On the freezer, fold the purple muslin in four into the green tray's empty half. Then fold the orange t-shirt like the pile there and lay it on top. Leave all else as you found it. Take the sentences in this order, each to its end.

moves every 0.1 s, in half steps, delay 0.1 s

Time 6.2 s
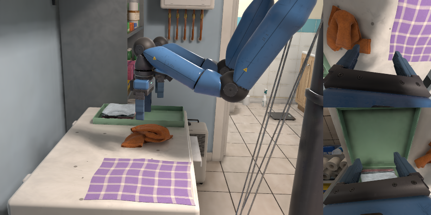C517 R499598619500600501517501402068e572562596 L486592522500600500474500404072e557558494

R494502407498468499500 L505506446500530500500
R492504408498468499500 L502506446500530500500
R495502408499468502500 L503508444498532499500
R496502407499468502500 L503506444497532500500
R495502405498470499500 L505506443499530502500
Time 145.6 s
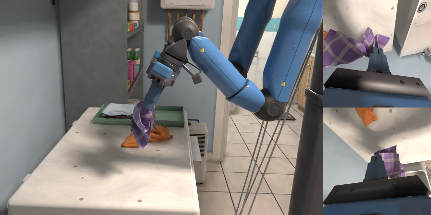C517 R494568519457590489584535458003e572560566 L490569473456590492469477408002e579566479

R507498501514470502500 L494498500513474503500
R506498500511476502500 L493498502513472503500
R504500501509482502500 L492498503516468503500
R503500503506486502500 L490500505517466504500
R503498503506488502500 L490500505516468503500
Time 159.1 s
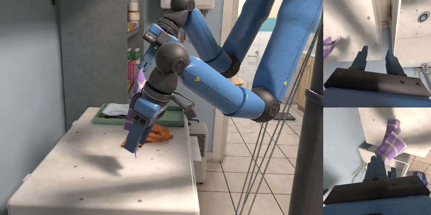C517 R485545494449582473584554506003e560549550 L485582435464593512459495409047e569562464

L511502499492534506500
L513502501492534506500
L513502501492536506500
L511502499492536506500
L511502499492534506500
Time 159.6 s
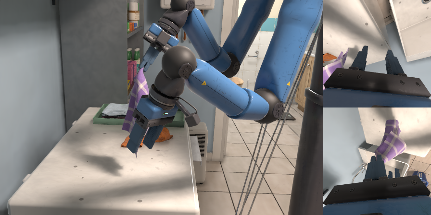C517 R485545494449582473584554506003e560549550 L488583435463591517432486429047e571563463

L511502499492534506500
L511502499490534505500
L511502499490534505500
L513502501492534506500
L513502501492534506500
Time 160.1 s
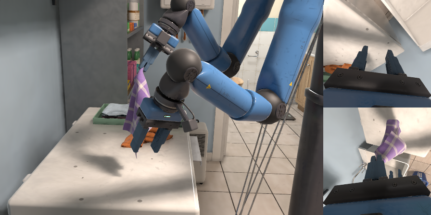C517 R485545494449582473584554506003e560549550 L491583434464591521414476456047e572563463

L510502501491534508500
L511502499492536506500
L513502501492536506500
L511502499492532506500
L507502501495518503500
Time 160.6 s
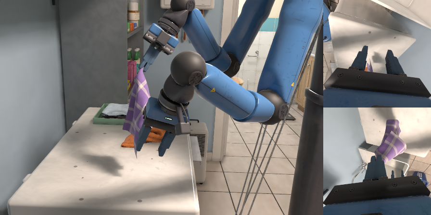C517 R485545494449582473584554506003e560549550 L494584434466590526406468488047e573563462

hold
hold
L500498500500500500500
hold
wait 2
L498504517512498495500
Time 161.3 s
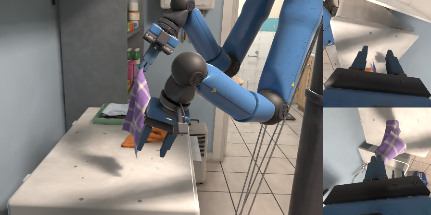C517 R485545494449582473584554506003e560549550 L494584434466591526406467491047e573563462

L494506534526496491500
L491508540530496489500
L491506540532496488500
L493506539532496488500
L493506539530496489500
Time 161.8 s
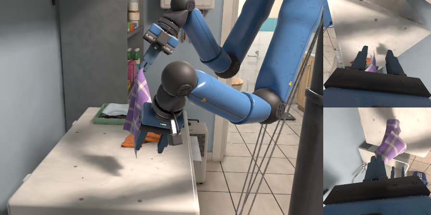C517 R485545494449582473584554506003e560549550 L492586444474584549404482480047e570561460

L493506539532496491500
L493504539530496489500
L491504537530496489500
L490508539532494491500
L486520544531490498500
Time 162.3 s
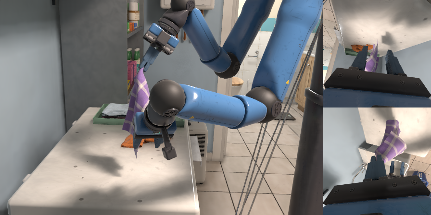C517 R485545494449582473584554506003e560549550 L490588455479568570404499473047e567560459

L482532548530488508500
L482538551529488512500
L483536547528488511500
L489522528516490506500
L496508510506496502500
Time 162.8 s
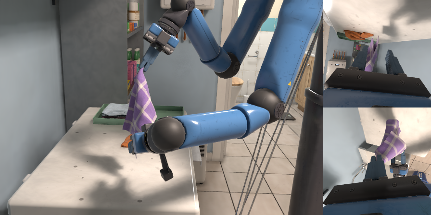C517 R485545494449582473584554506003e560549550 L486597467467547582407500463047e571563463

hold
hold
hold
L495508512498500499483
L489518528
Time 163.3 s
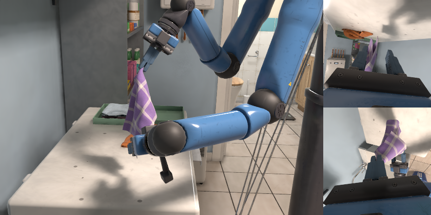C517 R485545494449582473584554506003e560549550 L485597467467547582407500463047e571563463

L487522534
L487522534
L488522532
L491520529
L494512519
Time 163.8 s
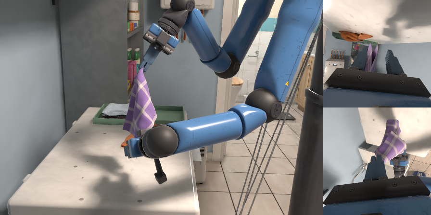C517 R485545494449582473584554506003e560549550 L482604477467547582407500463046e571563466

hold
hold
L501498498499500502470
hold
hold
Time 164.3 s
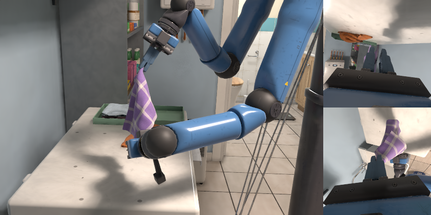C517 R485545494449582473584554506003e560549550 L481604478467547582407499463009e571563466

hold
hold
hold
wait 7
R506520524501504496500 L502474491489502501500
R512538545502506494500 L502448483476504503500
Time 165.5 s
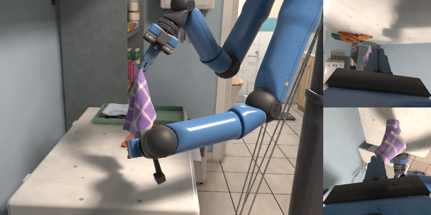C517 R485546494449582473584554506003e561550552 L482604477467548581407499463006e571563466

R514546554502508494500 L503438479472506505500
R515546556502510491500 L503438479472508505500
R515546553502508491500 L503438479472508505500
R512544550504508493500 L500440479472506505500
R513540540504508493500 L500446484474504509500
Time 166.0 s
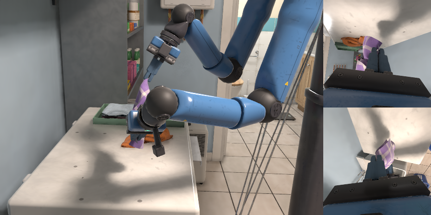C517 R489558509453586479588548501003e567557561 L482587471469567567406486471006e570563467

R513534530505506491500 L502450491474504512500
R513534525505506491500 L504452495474504515500
R513532525502506491500 L504452495474502517500
R512532526502506491500 L504452495474502517500
R512532526504506493500 L502452494474504515500
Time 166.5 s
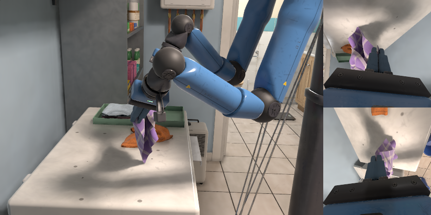C517 R493568517459590484591541497003e571560566 L483573469461577550408467479006e571563469

R513534525505506491500 L502452494474504515500
R513532522502504491540 L501452496474502515500
R509524514501504493500 L500456503477500514500
R507516504502504494500 L498460509481500513500
R507510498501502496500 L498464511481498513500
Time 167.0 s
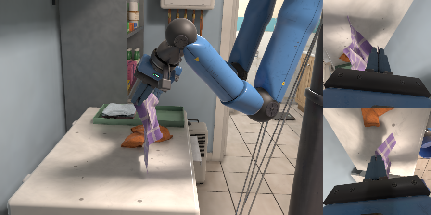C517 R496576522465593489594534493006e573561568 L483560468450581532414451490006e570563471

R505510497501502496500 L498464511481498513500
R505510497501502496500 L498462511481498513500
R505510497501502496500 L498462511483498514500
R505510497500502494500 L498462511483498514500
R506510500498502496500 L498464511482498511500
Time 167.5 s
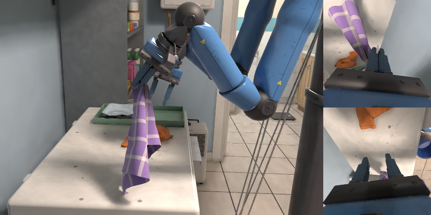C517 R497579521469594490595531492043e573561568 L482551471441579518420440498006e570564473

R507510517488502495500 L498474514488498508500
R508508533477502496500 L500484518493498505500
R507506543471502496500 L501488520495496503500
R507504543471500496500 L501490517495496503500
R507504543471500496500 L501490517497496503500
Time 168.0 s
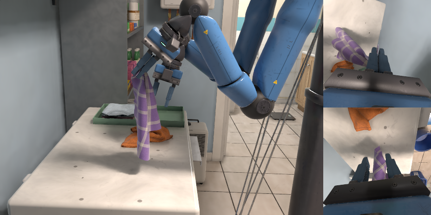C517 R499582528473593474596524486043e579564577 L482545476435576507424435502006e569563477

R507504541471502496500 L501488517497496503500
R507504541473502498500 L501488517496496502500
R508504539476502497500 L500490516496498502500
R505502525483502498500
L500498503
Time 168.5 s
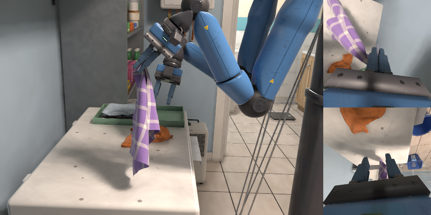C517 R501583539475584452596517479043e587567584 L482542480433574503426433502006e568563479

hold
L501500498
hold
hold
hold
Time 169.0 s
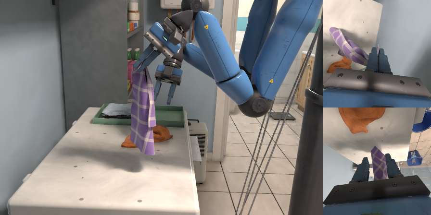C517 R501583539474584451596517479043e587567584 L482542480433574503426433502006e568563479

hold
hold
R500500500
hold
hold
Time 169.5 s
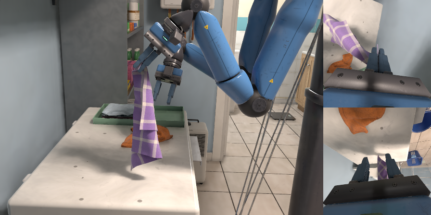C517 R501583539474584451596517479043e587567584 L482542480433574503426433502006e568563479

hold
hold
hold
hold
hold
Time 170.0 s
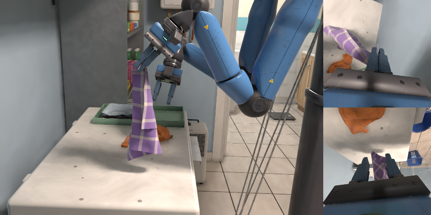C517 R501583539474584451596517479043e587567584 L482542480433574503426433502006e568563479

hold
hold
hold
hold
hold
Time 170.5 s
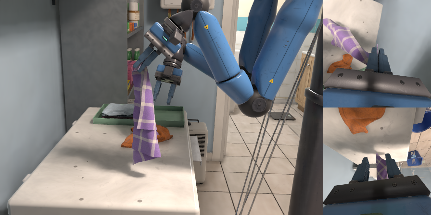C517 R501583539474584451596517479043e587567584 L482542480433574503426433502006e568563479

hold
hold
hold
hold
hold
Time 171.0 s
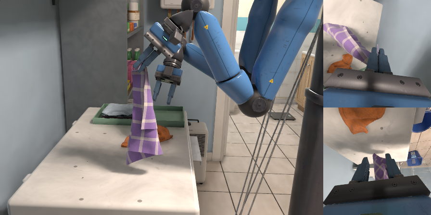C517 R501583539474584451596517479043e587567584 L482542480433574503426433502006e568563479

hold
hold
hold
hold
hold
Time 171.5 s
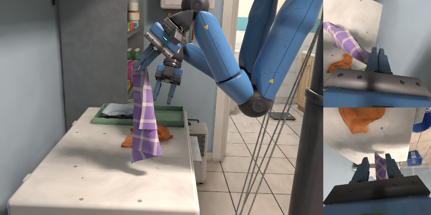C517 R501583539474584451596517479043e587567584 L482542480433574503426433502006e568563479

hold
hold
hold
hold
hold
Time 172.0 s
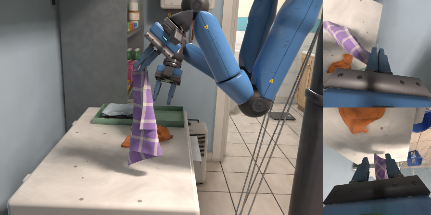C517 R501583539474584451596517479043e587567584 L482542480433574503426433502006e568563479

hold
hold
hold
hold
hold
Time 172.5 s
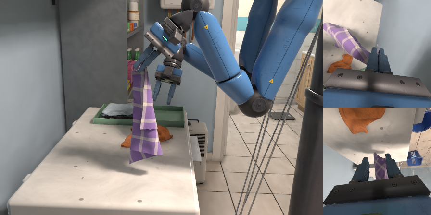C517 R501583539474584451596517479043e587567584 L482542480433574503426433502006e568563479

hold
hold
hold
hold
hold
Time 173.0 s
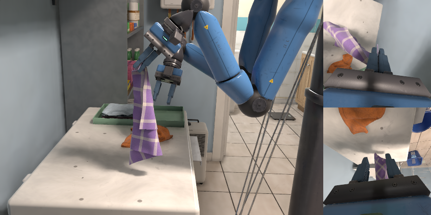C517 R501583539474584451596517479043e587567584 L482542480433574503426433502006e568563479

hold
hold
hold
hold
hold
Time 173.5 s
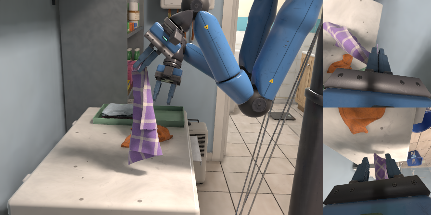C517 R501583539474584451596517479043e587567584 L482542480433574503426433502006e568563479

hold
hold
hold
hold
hold
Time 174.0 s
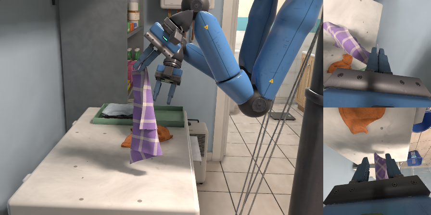C517 R501583539474584451596517479043e587567584 L482542480433574503426433502006e568563479

hold
hold
hold
hold
hold
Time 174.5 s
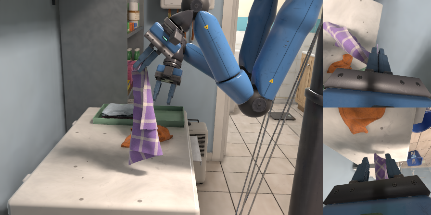C517 R501583539474584451596517479043e587567584 L482542480433574503426433502006e568563479

hold
hold
hold
hold
hold
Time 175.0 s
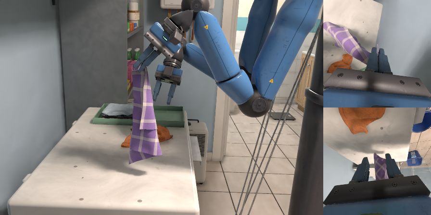C517 R501583539474584451596517479043e587567584 L482542480433574503426433502006e568563479

hold
hold
hold
hold
hold
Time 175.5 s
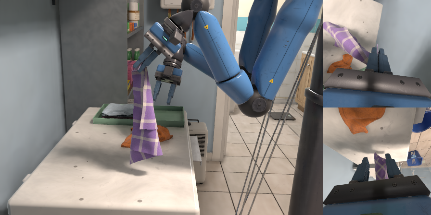C517 R501583539474584451596517479043e587567584 L482542480433574503426433502006e568563479

hold
hold
hold
hold
hold
hold
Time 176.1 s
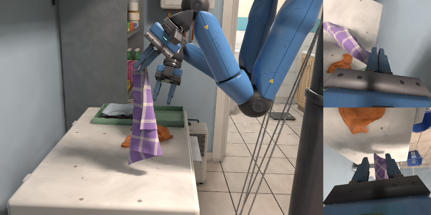C517 R501583539474584451596517479043e587567584 L482542480433574503426433502006e568563479

hold
hold
hold
hold
hold
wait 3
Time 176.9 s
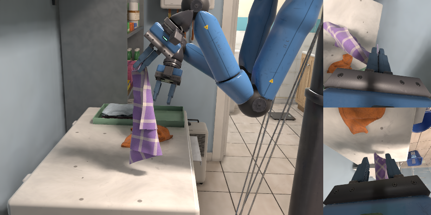C517 R501583539474584451596517479043e587567584 L482542480433574503426433502006e568563479

hold
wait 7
R501500496496504502500 L497498503508488499500
R501500490492508503500 L492498506518478500500
R499502489490510502500 L492498509521476500500
R499502489489510504500 L493500508521476500500
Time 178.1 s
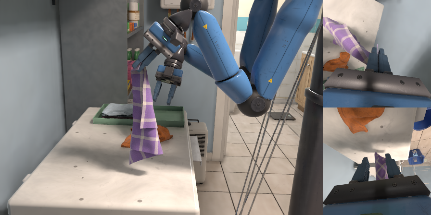C517 R501583538471581449595517474043e589567585 L481542481433574502426434488006e567563480

R499502489490510505500 L492500506521476500500
R499500489490510505500 L492498506523476498500
R501500490490510505500 L493496508523476498500
R501500490490510505500 L493498508521476500500
R499502489489510504500 L493498508521476500500
